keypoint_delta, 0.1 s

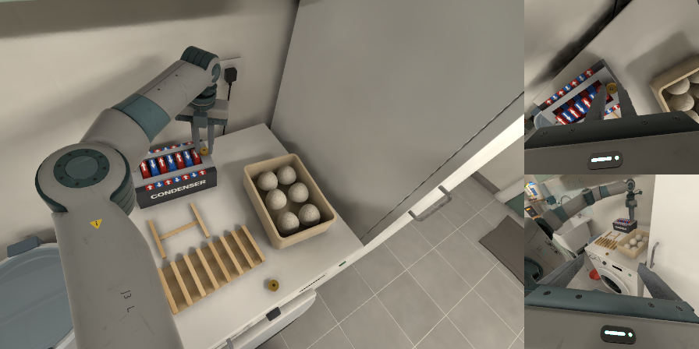R 571 360 143, -88 43 20, 36 34 87, 128. L -87 589 523, 0 100 -1, 100 0 0, 25. Base. Camera 701, 11 79 60, 99 -14 0

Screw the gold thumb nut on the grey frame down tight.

R500500500500500500500500500 L499500500489500501515500501 B500500500
